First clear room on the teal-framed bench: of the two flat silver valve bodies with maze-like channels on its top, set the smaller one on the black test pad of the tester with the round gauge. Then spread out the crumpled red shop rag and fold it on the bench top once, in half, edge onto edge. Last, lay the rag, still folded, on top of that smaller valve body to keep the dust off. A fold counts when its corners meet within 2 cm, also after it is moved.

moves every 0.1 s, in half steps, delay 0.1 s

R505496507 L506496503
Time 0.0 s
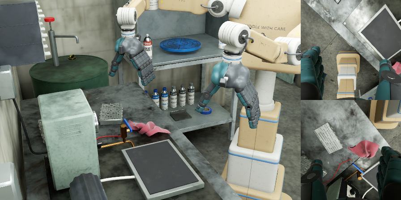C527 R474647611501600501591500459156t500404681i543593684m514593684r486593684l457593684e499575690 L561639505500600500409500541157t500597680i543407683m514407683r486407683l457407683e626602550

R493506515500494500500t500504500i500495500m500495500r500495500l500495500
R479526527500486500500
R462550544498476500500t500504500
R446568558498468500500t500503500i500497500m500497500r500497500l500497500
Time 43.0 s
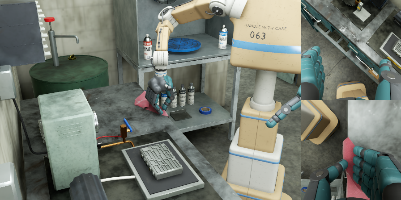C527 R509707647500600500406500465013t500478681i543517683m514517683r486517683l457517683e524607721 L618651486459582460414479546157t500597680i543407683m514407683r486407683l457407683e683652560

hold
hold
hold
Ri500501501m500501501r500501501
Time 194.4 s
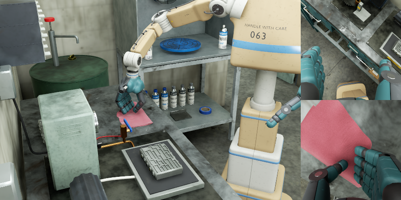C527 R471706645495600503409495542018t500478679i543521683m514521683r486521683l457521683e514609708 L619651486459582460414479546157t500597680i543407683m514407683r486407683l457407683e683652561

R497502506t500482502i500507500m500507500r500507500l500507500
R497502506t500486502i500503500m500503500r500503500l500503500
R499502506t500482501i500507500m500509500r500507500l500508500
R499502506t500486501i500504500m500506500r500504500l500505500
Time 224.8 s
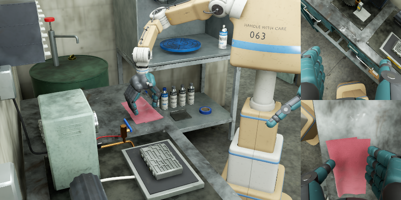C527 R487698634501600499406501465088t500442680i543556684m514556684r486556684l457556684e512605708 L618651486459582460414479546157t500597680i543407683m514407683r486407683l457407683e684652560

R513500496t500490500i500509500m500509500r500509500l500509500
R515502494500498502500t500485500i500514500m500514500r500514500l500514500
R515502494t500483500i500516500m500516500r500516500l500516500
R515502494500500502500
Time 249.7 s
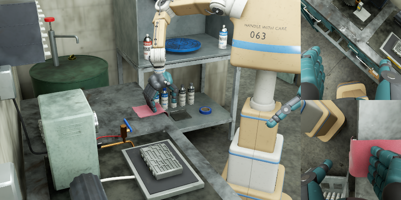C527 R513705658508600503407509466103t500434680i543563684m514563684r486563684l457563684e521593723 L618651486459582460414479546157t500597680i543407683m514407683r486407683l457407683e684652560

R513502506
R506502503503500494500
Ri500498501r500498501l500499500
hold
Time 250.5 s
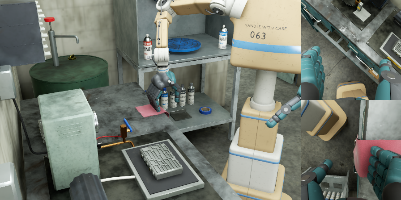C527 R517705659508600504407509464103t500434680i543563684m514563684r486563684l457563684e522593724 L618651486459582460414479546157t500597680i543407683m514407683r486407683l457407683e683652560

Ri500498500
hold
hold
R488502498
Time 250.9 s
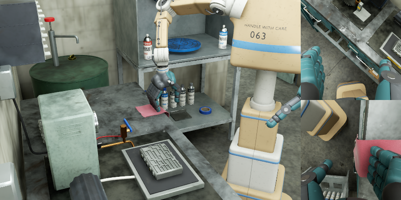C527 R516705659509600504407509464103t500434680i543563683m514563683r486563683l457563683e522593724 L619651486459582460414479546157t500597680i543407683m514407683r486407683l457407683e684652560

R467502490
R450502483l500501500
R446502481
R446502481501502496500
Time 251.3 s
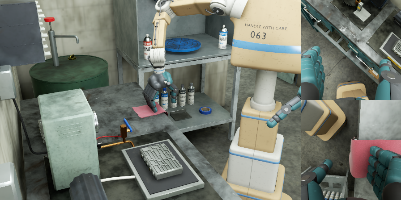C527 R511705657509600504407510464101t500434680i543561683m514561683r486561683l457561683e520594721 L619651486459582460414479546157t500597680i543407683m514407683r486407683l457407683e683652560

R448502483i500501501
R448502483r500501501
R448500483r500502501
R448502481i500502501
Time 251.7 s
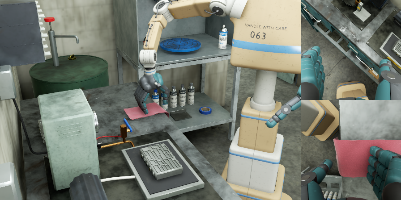C527 R499705653510599504407510465101t500434680i543561684m514561684r486561684l457561684e517598717 L618651486459582460414479546157t500597680i543407683m514407683r486407683l457407683e683652560

R448502481
R450502483i500502500r500502500
R450502483
R448502483
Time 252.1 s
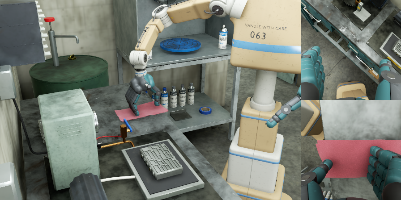C527 R488705648510599504407511465102t500434680i543562684m514562684r486562684l457562684e515604712 L619651486459582460414479546157t500597680i543407683m514407683r486407683l457407683e683652561

R448502481
R466502486r500502500
R487502496i500502500
hold
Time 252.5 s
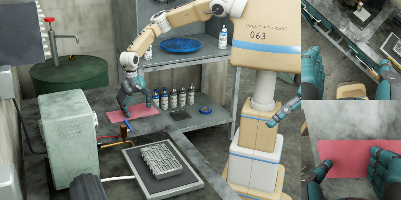C527 R477705644510599504407511465102t500434680i543562684m514562684r486562684l457562684e513609706 L618651486459582460414479546157t500597680i543407683m514407683r486407683l457407683e684652561

hold
R502482502
R500470502t500502500i500498500m500497500r500498500l500497500
R485468495500500502500t500508500i500492500m500491500r500492500l500491500
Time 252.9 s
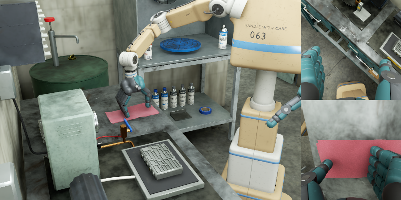C527 R477704644510599504407511465103t500434680i543563684m514563684r486563684l457563684e513608706 L619651486459582460414479546157t500597680i543407683m514407683r486407683l457407683e684652561

R471476489497500504500t500512500i500488500m500488500r500488500l500488500
R458484483497500508500t500512500i500488500m500488500r500488500l500488500
R450494482496500510500t500512500i500489500m500489500r500489500l500489500
R446498481496500510500t500505500i500495500m500495500r500495500l500495500
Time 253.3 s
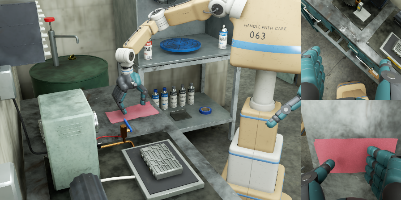C527 R470700642507600503407508464084t500442680i543553684m514553684r486553684l457553684e510605704 L619651486459582460414479546157t500597680i543407683m514407683r486407683l457407683e684652560

R448498481496500510500t500505500i500495500m500495500r500495500l500495500
R456496484496500510500t500500499i500499500m500499500r500499500l500499500
R467496488499500508500t500507500i500497500m500497500r500497500l500497500
R483496493499500506500t500502500i500499500m500499500r500499500l500499500
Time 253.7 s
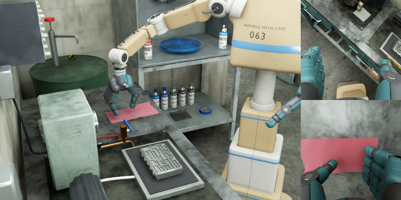C527 R459701637502600500407502464072t500448680i543546684m514546684r486546684l457546684e509610699 L618651486459582460414479546157t500597680i543407683m514407683r486407683l457407683e684652560

Rt500505500i500497500m500497500r500497500l500497500
Rt500513498i500494499m500494499r500494499l500494499
Rt500501500i500499500m500499500r500499500l500499500
Ri500501500m500501500r500501500l500501500
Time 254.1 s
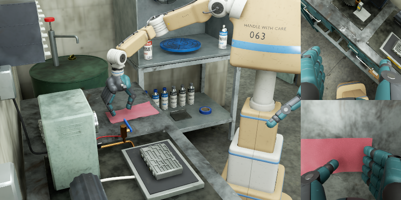C527 R456701636499600500407499464065t500453680i543544684m514544684r486544684l457544684e509611697 L619651486459582460414479546157t500597680i543407683m514407683r486407683l457407683e684652560

R503508494500500502500
R504520488499500504500i500502500m500502500r500502500l500502500
R504524490
R503520496
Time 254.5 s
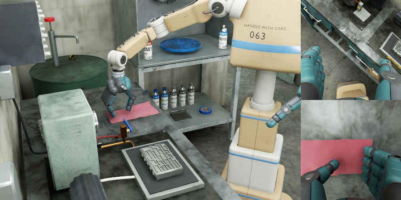C527 R456703635498600499407498464065t500453680i543544683m514544683r486544683l457544683e510614696 L618651486459582460414479546157t500597680i543407683m514407683r486407683l457407683e684652560

R504510501
hold
hold
hold
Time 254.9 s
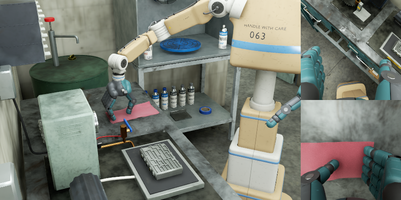C527 R456706634498600500407498464066t500453680i543545683m514545683r486545683l457545683e511617695 L618651486459582460414479546157t500597680i543407683m514407683r486407683l457407683e684652560

hold
R502500502
R502502502498498500500
R504504503t500499500
Rt500502500i500497500m500497500r500497500l500497500
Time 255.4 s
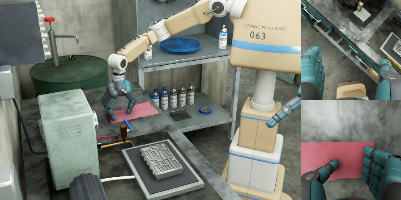C527 R456707634499600499407498464066t500453680i543545683m514545683r486545683l457545683e511618694 L619651486459582460414479546157t500597680i543407683m514407683r486407683l457407683e684652561

R506504503t500505500i500498500m500498500r500498500l500498500
R508504503t500513498i500494499m500494499r500494499l500494499
R507504505499502504500t500524495i500490498m500490498r500490498l500490498
R507504505t500530492i500487498m500487498r500487498l500487498
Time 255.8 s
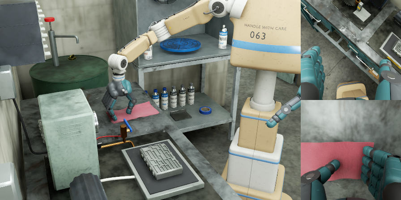C527 R457707635499600499407499464057t500458679i543541683m514541683r486541683l457541683e511618695 L619651486459582460414479546157t500597680i543407683m514407683r486407683l457407683e684652561

R508504503t500526492i500487498m500487498r500487498l500487498
R510502504t500518495i500489499m500489499r500489499l500489499
R511502506t500508500i500492500m500492500r500492500l500492500
R511502506t500500503
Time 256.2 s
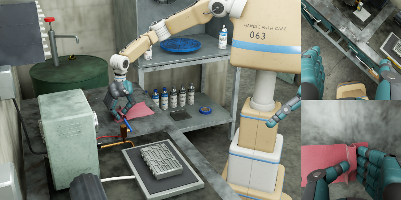C527 R458707635497600499407497464017t500484673i543527681m514527681r486527681l457527681e511618696 L618651486459582460414479546157t500597680i543407683m514407683r486407683l457407683e684652561

R511504506498500500500t500495504i500498501m500498501r500498501l500498501
R511504506t500494504
R511504506t500493503i500501501m500501501r500501501l500501501
R511506506500500498500t500490504i500503502m500503502r500503502l500503502
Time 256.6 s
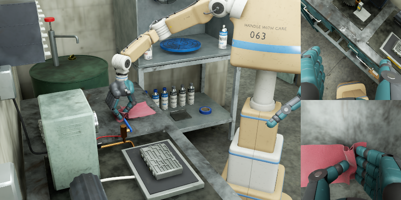C527 R459707636496600498407496464017t500482676i543524682m514524682r486524682l457524682e512617698 L619651486459582460414479546157t500597680i543407683m514407683r486407683l457407683e684652561

Rt500488504i500504502m500504502r500504502l500504502
Rt500487504
Rt500487504i500503501m500503501l500503501
Rt500486504
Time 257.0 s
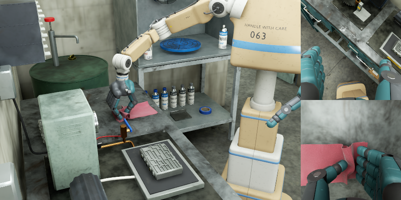C527 R460707636496600498407496464025t500476678i543527683m514527683r486527683l457527683e512616698 L619651486459582460414479546157t500597680i543407683m514407683r486407683l457407683e684652561

Rt500486504i500503501m500503501l500503501
Rt500486504
Rt500486504i500502500m500502500l500502500
hold
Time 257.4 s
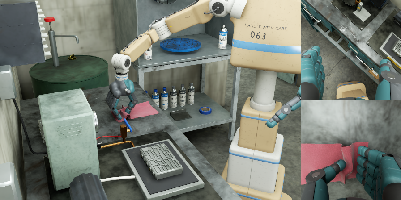C527 R460707636497600499407497464031t500471679i543529684m514529684r486529684l457529684e512616698 L619651486459582460414479546157t500597680i543407683m514407683r486407683l457407683e683652561

Rt500487503i500500499
Ri500499500m500499500
Rl500499500
Rt500489503
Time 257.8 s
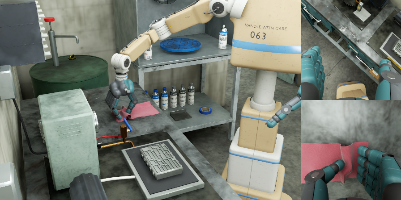C527 R460707636498600499407498464035t500468680i543529684m514529684r486529684l457529684e512616698 L619651486459582460414479546157t500597680i543407683m514407683r486407683l457407683e683652561

R508512503t500501501i500495500m500495500r500495500l500495500
R509508506t500504501
R511506506t500504500i500494500m500494500r500494500l500494500
R509506506t500504500i500495500m500495500r500495500l500495500
R508506503497502504500t500504500i500495500m500495500r500495500l500495500
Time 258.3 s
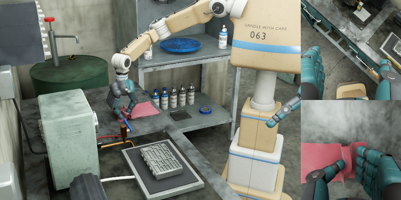C527 R461707636498600499407498464027t500471680i543524684m514524684r486524684l457524684e512616698 L618651486459582460414479546157t500597680i543407683m514407683r486407683l457407683e683652561

R508504503i500496500m500496500r500496500l500496500
R508504503t500508501i500495500m500495500r500495500l500495500
R508504503499500504500t500502499i500498499m500498499r500498499l500498499
R508504503t500513496i500493498m500493498r500493498l500493498
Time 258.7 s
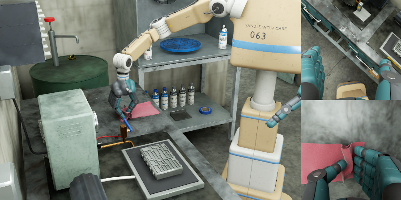C527 R462707637497600499406497465016t500477680i543518684m514518684r486518684l457518684e512615700 L619651486459582460414479546157t500597680i543407683m514407683r486407683l457407683e684652561

Rt500522490i500489496m500489496r500489496l500489496
Rt500524489i500488496m500488496r500488496l500488496
R506502503i500490497m500490497r500490497l500491497
Rl500491497
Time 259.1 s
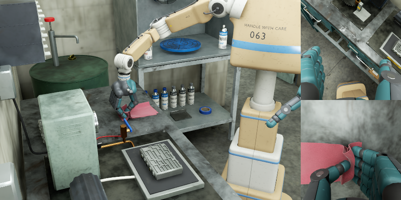C527 R462707637496600499407496465001t500486676i543512682m514512682r486512682l457512682e512615700 L618651486459582460414479546157t500597680i543407683m514407683r486407683l457407683e684652560

Rt500517492
Rt500518492
Ri500491497m500491497r500491497
hold
R502488500l500491497
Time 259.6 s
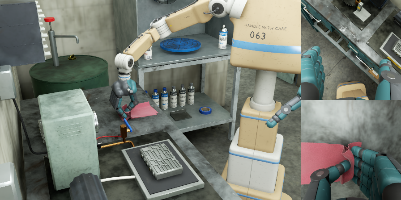C527 R462707637495600498407495465000t500486676i543512682m514512682r486512682l457512682e513615701 L619651486459582460414479546157t500597680i543407683m514407683r486407683l457407683e684652561

R502474500501500496500
R500462500501498494500
R497454495t500519491m500491496
R491444490501498496500i500491496r500491496
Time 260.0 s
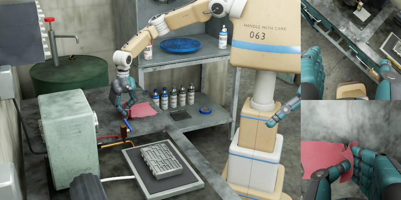C527 R462702636498600499407498464000t500486676i543511682m514511682r486511682l457511682e511611701 L618651486459582460414479546157t500597680i543407683m514407683r486407683l457407683e684652560

R486436487503496494500
R483430483503494492500
R485430479503492492500
R488430478503490494500
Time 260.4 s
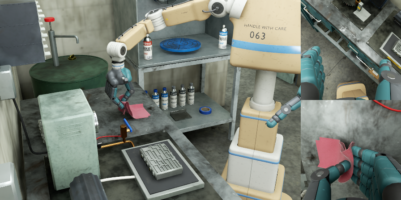C527 R458689633503600501408503461000t500486676i543511682m514511682r486511682l457511682e506604698 L619651486459582460414479546157t500597680i543407683m514407683r486407683l457407683e684652560

R494428477503486496500
R502426474503480496500
R513424472503474496500
R524428467503468496500
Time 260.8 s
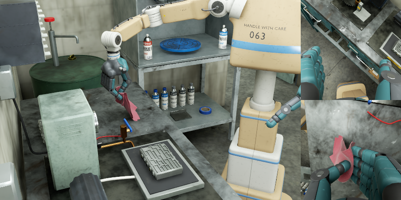C527 R457674627506600503414507450000t500486676i543511682m514511682r486511682l457511682e502598692 L618651486459582460414479546157t500597680i543407683m514407683r486407683l457407683e684652561

R534436467503466496500
R542450469500464498500
R547462471500462500500
R551470472500460500500
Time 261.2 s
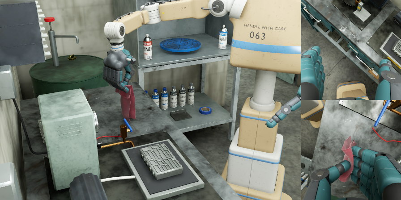C527 R464663620506600506430508429000t500486676i543511682m514511682r486511682l457511682e500593689 L618651486459582460414479546157t500597680i543407683m514407683r486407683l457407683e684652561

R558476471498460500500
R560482471498460500500
R560482468498460500500
R559484465498460500500
